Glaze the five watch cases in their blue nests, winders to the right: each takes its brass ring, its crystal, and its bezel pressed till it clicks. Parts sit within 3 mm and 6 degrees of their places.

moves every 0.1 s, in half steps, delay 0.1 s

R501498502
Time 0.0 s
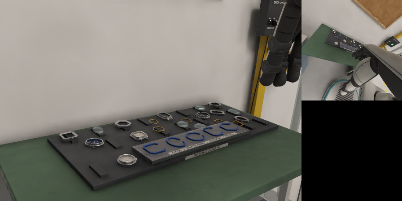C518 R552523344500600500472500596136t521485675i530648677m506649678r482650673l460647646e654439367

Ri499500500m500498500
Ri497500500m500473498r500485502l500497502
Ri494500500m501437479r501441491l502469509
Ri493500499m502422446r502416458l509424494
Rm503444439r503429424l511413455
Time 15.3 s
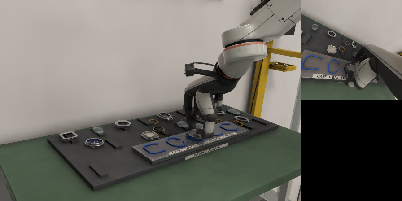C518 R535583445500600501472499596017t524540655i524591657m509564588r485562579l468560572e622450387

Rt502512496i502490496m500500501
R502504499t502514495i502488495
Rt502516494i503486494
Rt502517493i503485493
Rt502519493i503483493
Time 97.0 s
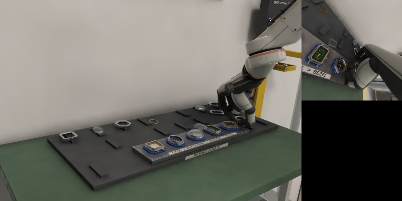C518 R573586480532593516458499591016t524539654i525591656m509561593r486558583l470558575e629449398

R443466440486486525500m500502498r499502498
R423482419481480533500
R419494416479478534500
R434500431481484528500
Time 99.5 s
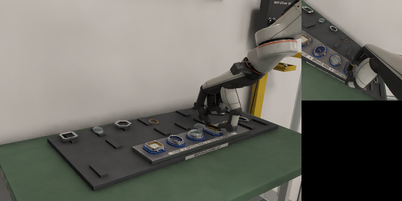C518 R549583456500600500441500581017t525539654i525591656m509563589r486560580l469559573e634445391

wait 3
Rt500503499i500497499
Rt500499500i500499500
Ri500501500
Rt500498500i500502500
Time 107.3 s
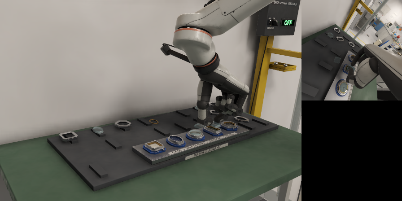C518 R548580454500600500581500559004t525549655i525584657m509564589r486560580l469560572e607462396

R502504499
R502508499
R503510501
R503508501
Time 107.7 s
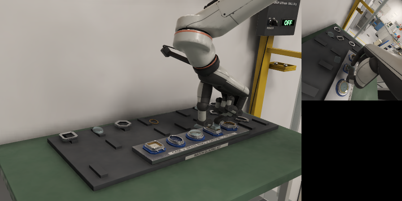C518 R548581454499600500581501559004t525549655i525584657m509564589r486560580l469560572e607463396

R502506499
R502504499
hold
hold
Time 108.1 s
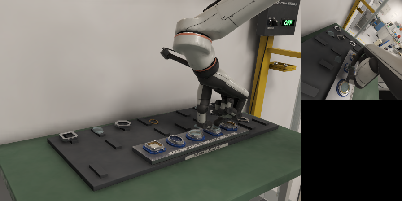C518 R548583454499600500581501559004t525549655i525584657m509564589r486560580l469560572e606463396

hold
Rt500507497i501494498
Rt500502499i500498499
Rt500499500i500501500
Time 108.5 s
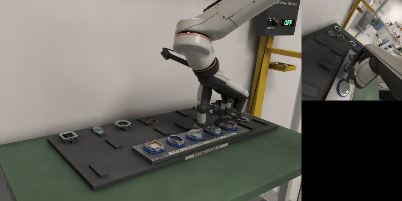C518 R548583454499600500581501559004t524549655i525584657m509564589r486560580l469560572e606463396

Rt500498500i500502500
Rt500497500i500503500
Rt500498500
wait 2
R502494499t500497500i499503500
R503490501t500495500i498508500m500498507r500500504l501498505
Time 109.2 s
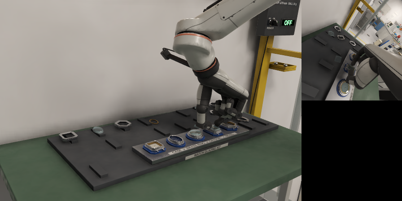C518 R548583454499600500581501559008t524546655i525586656m509564589r486560580l469560572e606463396

R501490511503500501500i499506500m500499508r500498505l500498504
R502494526504500503500i500503500m500500508r500497510l501497508
R503498557508500507500m500500509r500499506l500499505
R503498587512500510500r500500505l500500504
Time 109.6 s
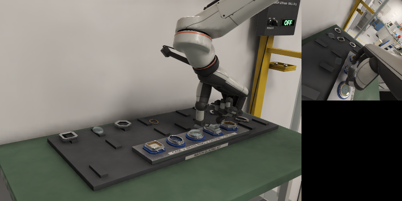C518 R548582457499600501581500559015t524541655i524593657m509563597r486558585l469557577e606463397

R505498611516500512500m500499506r500500503l500500502
R502498623518500513500r500500503l501500502
R503498625518498513500r500500503l501500502
R502498623518498513500r500499502l501500502
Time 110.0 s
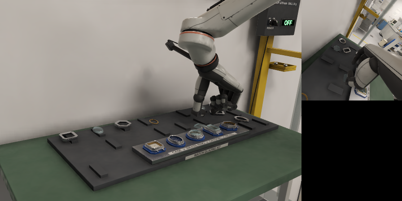C518 R548582480491599511581501559015t524541655i525593657m509562605r486558591l469557582e607466405

R504496614518500513500l500499502
R503496596517500511500
R503498564514500509500l500499501
R502498533
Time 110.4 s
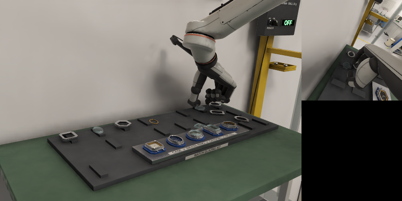C518 R548582505483596522580501560015t524541655i525593657m509562605r486557593l469556584e608471413

R501498511
hold
R502498499503500501500
hold
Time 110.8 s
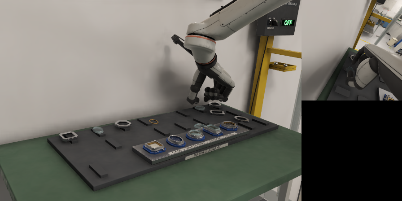C518 R548582510481595524580500559015t524541655i525593657m509562605r486557593l469555585e608472415

hold
R502506499
R502514499
R502518499
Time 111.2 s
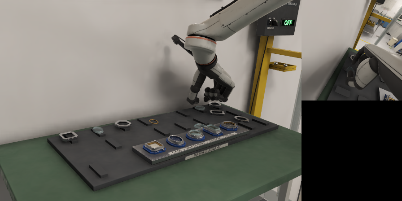C518 R548582510481595525580500560015t524541655i525593657m509562605r486557593l469555585e608472415

R502516499
R503512496
R503506496
R502500499
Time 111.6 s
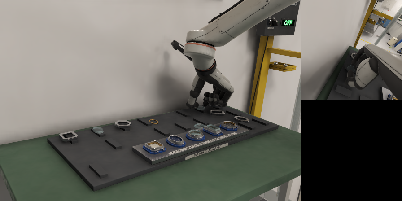C518 R548587510481595525580500559015t524541655i525593657m509562605r486557593l469555585e607474416

hold
hold
hold
Rt500505500i500495500
hold
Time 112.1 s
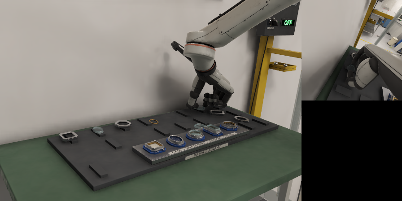C518 R547587510481595525580500560015t524541655i525593657m509562605r486557593l469555585e607474416

Ri500495500
Rt500498500i500499500
Rt500501498i501496498m500500499r500500499l501500499
Rt500505497i501493497m500500496r500500496l501501496
Rt501509497i502490496m500500495
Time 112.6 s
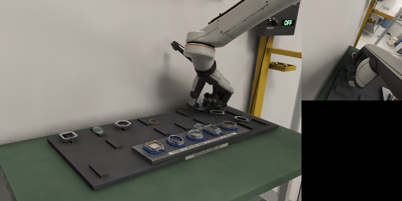C518 R547587510481595525580500560010t524544655i525589657m509561605r486557593l470555584e607474416

Rt501509497m500500495r500500496l501501496
Rm500500495r500500496l501501497
Rt501510496m500500496r500500496l501501497
Rm500500496r500501496l500501497
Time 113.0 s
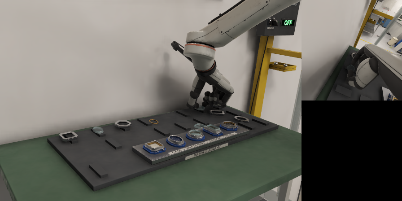C518 R547587510481595525580500560010t524543655i525588657m509562599r486557588l470557579e607474416

Rm500500496r499501496l500501497
hold
R504492498m500500496r499501496l500501497
R503480496
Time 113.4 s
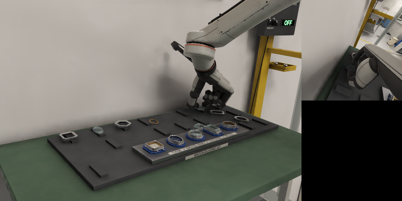C518 R547587510481595525580500560010t524543655i525588657m509562594r486558584l470558576e607474416

R507470487500492500500m500501497r500502497l500501497
R513466468500478500500
R522470448500462500500m500502498r500502499
R530482425499450498500
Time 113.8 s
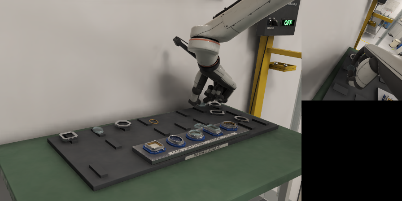C518 R548582507479595524576500565011t524543655i525588657m509562590r486559580l469559573e610468412

R535494413499442498500r499502499
R539498400497432499500
R540498392496426497500
R540498392498428496500
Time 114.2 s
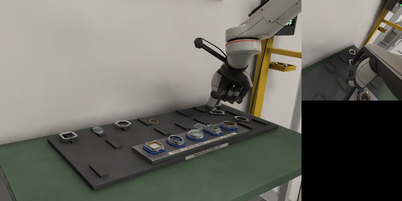C518 R554580489473595513541499591011t524543655i525588657m509564589r485561579l469559572e625452401

R535498404499434498500
R525500432497452499500
R517500459497472499500
R508500482497488499500
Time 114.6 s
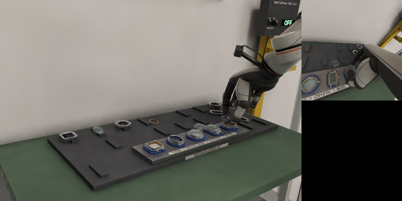C518 R561579469472596500495498600011t524543655i525588657m509564589r485561579l469559572e640444391

hold
hold
R501500502498500501500
hold
